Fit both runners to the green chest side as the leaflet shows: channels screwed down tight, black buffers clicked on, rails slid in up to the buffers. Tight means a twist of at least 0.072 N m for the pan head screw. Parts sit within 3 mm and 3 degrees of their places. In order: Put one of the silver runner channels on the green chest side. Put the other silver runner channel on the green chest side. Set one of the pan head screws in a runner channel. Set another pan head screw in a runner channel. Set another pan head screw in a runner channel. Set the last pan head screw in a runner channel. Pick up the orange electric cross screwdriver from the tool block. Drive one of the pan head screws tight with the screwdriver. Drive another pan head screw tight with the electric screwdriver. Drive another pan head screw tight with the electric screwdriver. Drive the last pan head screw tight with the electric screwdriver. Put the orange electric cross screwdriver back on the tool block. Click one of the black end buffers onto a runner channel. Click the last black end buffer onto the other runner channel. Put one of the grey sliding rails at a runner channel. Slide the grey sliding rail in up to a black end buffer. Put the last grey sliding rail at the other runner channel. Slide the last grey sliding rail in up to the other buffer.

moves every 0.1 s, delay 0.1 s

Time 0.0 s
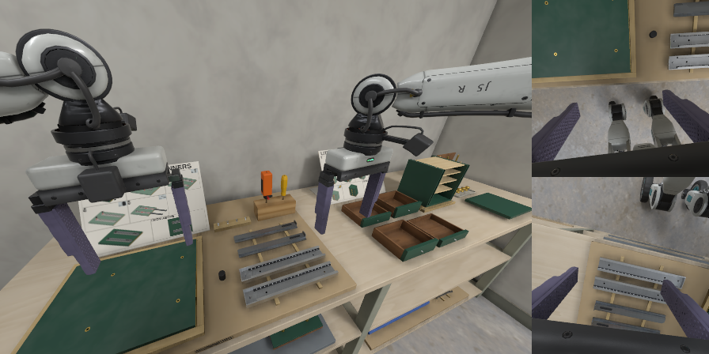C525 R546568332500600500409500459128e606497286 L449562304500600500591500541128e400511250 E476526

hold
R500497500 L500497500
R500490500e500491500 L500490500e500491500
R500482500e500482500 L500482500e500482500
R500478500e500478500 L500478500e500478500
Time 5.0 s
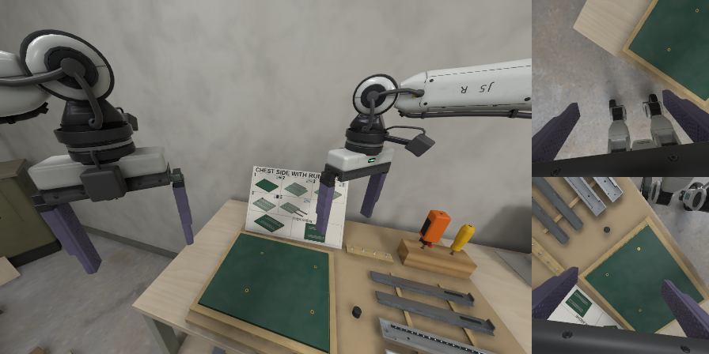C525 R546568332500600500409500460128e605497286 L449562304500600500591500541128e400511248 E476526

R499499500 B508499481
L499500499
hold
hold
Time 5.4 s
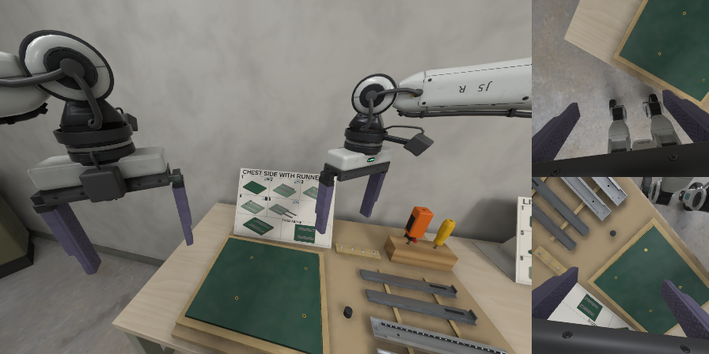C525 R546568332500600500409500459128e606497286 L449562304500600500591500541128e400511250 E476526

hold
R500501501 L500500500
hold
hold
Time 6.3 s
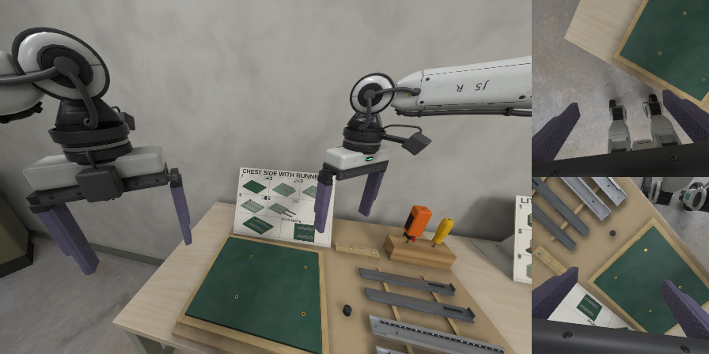C527 R543568334500600500410500457128e604496290 L447561303500600500590500544128e399510247 E474528

E444559
E462540
hold
hold
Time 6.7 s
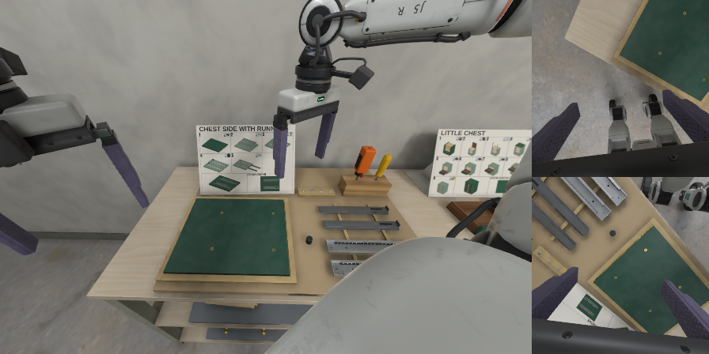C540 R519563342500600500421500438128e588491312 L432556291500600500579500562128e397505226 E462540

hold
hold
hold
hold
R503503499500503500460 L498500495
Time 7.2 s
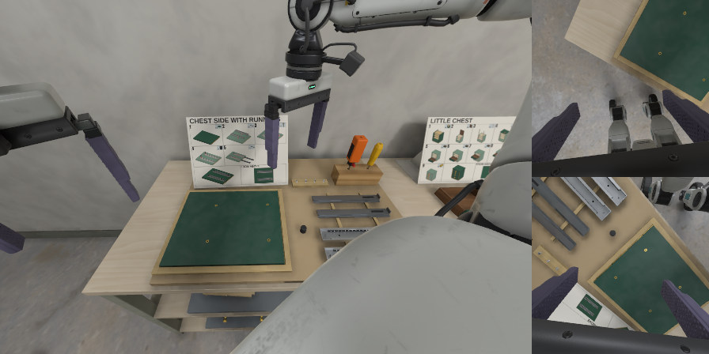C541 R518562342500600500422500437128e587491313 L431556291500600500578500563128e397505225 E461541

R506507499500507500460 L496500489
R509511498500511500460 L494500481
R513515497500515500460 L491500476
R514516497500516500464 L490500473
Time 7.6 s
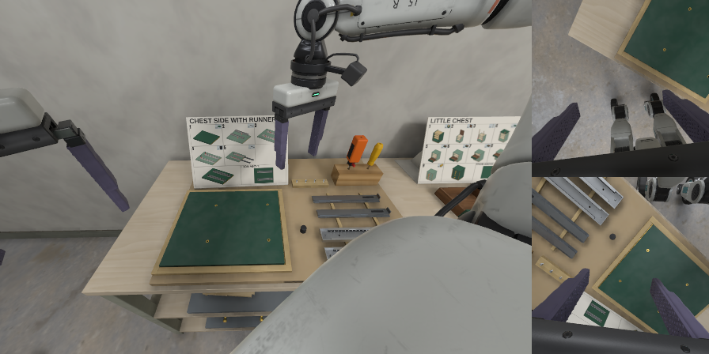C541 R522567341500600500413500451088e591493313 L428556283500600500578500563128e393506218 E461541

R515516497500517500500 L490500472
R515517497500517500500 L490500472
R515517497500517500500 L490499472
R515517497500517499500 L490500472
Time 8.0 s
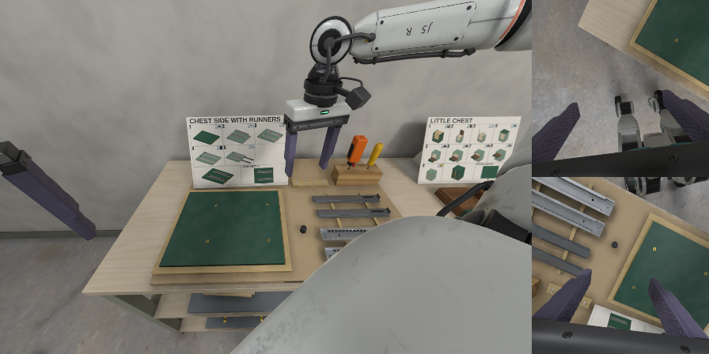C541 R528575340499600500403499476078e597498311 L424556270500600501578499563128e388508207 E461541

R515517497500517499500 L490500472e493502473
R515517497500517500500 L489500473
R515517497500516500500 L490500472
R515517497500516500500 L490500472
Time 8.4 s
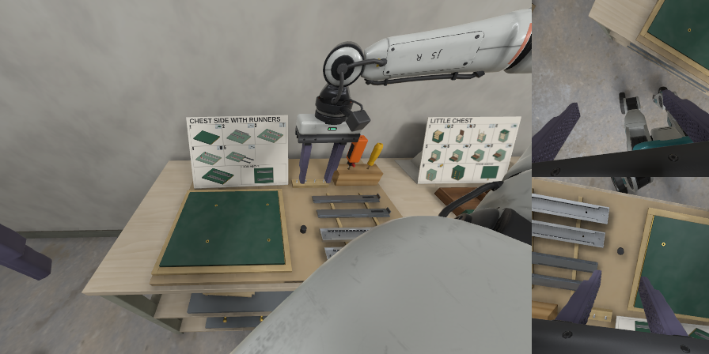C541 R535583339499600500400499502058e603503309 L419556258500600501578499563128e384510194 E461541

R515516497500517499500e509502491 L489500473
R515516496500517499500e506498491 L490500473
R515516497500517499500e506498491 L491500474
R515517497500517500500e505496490 L493500479
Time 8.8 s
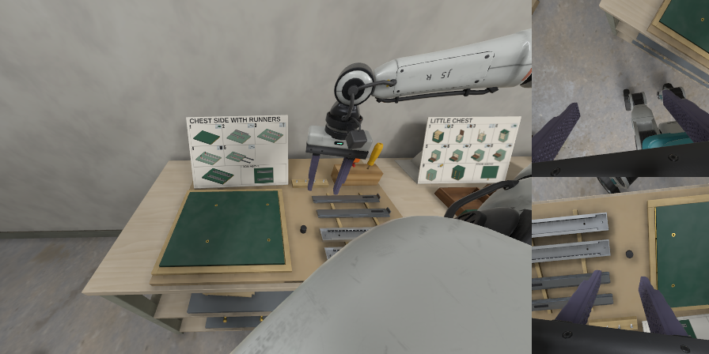C541 R542590337500600500404500528058e607504305 L415556246500600501578500563128e383513182 E461541

R516517497500517500500 L495500487
R515517497500517500500 L497500494
R515517497500516500500
R515516497500516499500 L500500500
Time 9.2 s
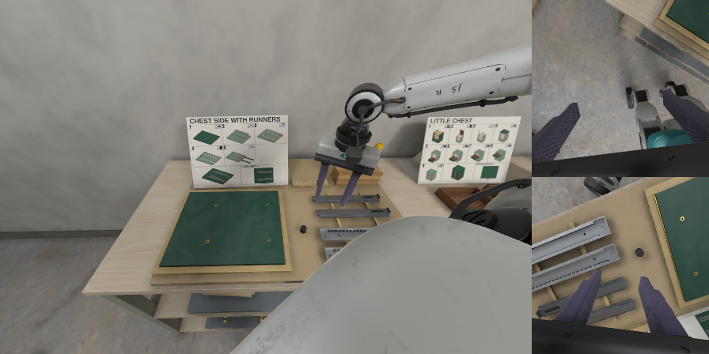C541 R548598336499600500415500552058e608501300 L413556242500600500578500563128e383515178 E461541

R515516497500517499500
R515517497500517500500
R515517497500517500500
R515516497500517500500
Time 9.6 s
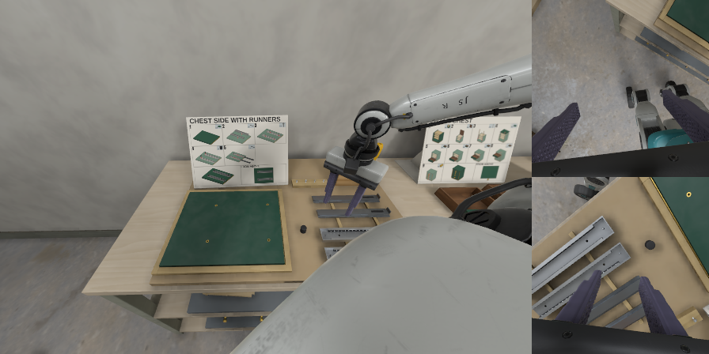C541 R555605335500600500432500573058e608499298 L413556242500600500578500563128e383515178 E461541

R515517497500517500500
R515517497501517500500
R515516497501516499500
R515516497500516499500
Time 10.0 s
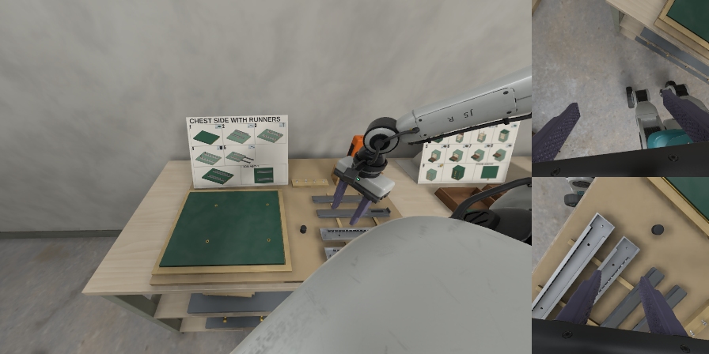C541 R563614333500600500456500590058e608498297 L413556242500600500578500563128e383515178 E461541

R515517497500517500500
R515517497500517500500
R515516497500517500500
R515517497500517500500
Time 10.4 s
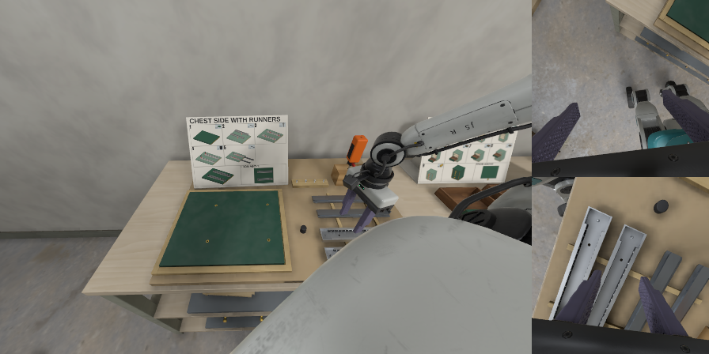C541 R569621332500600500478500598058e608498298 L413556242500600500578500563128e383515178 E461541

R514516497500516500500
R511512498500512500500
R507507499500508500500
R503504500
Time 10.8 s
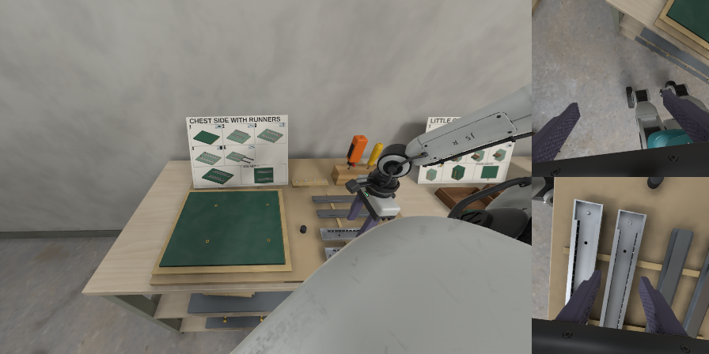C541 R573626331500600500497500600058e608499299 L413556242500600500578500563128e383515178 E461541

R501501500
hold
hold
R503502500
R507504501
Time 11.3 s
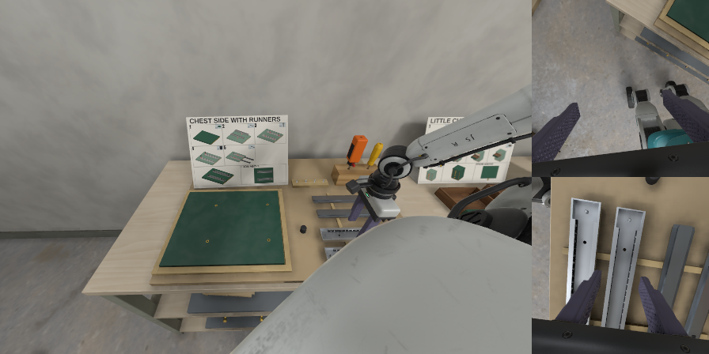C541 R574627331500600500498500600058e608500300 L413556242500600500578500563128e383515178 E461541

R513507501
R517511501
R515515501
R509517501500500499500
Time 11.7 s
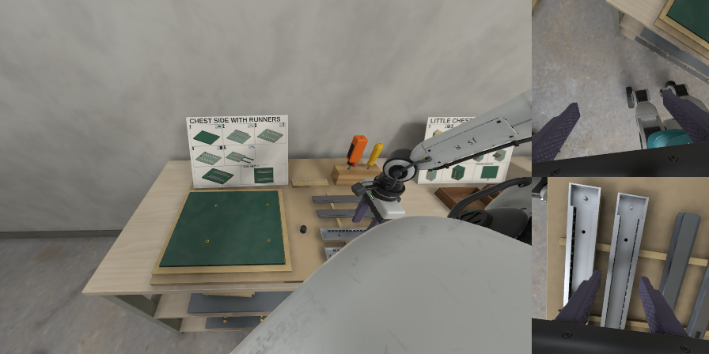C541 R580632331500600500498500600058e608502300 L413556242500600500578500563128e383515178 E461541

R504513501
R501509500
hold
R500501500
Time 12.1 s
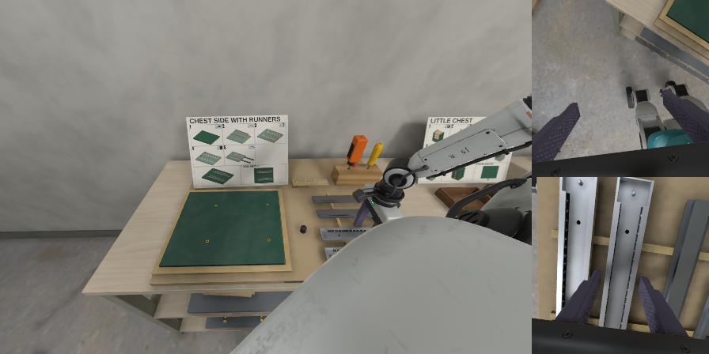C541 R582636332500600500498500600058e609505303 L413556242500600500578500563128e383515178 E461541

hold
hold
R500500499500500500460
R500500500500500500460
R500500500500500500460
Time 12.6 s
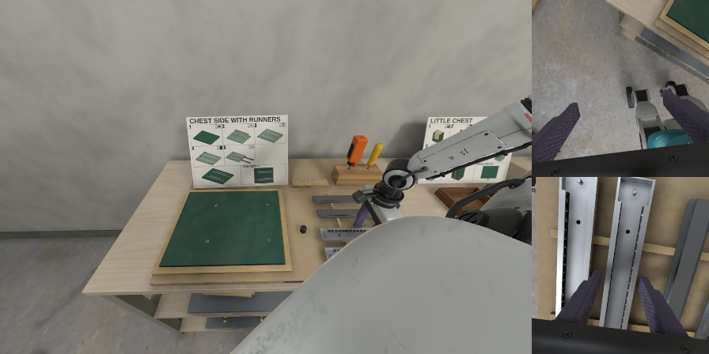C541 R582636331501600500498500600058e608505303 L413556242500600500578500563128e383515178 E461541

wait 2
R500500500500500500460
R500500500500500500490
R500500500500500500490
R499497501500500500490
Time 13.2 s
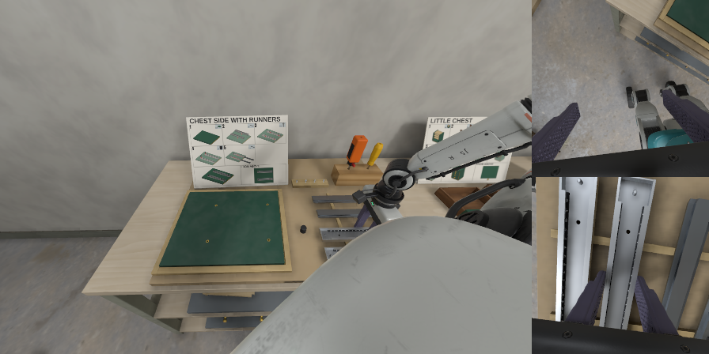C541 R581636331501600500498500600045e608505303 L413556242500600500578500563128e383515178 E461541

R498493501
R497484503
R494473505
R484470507
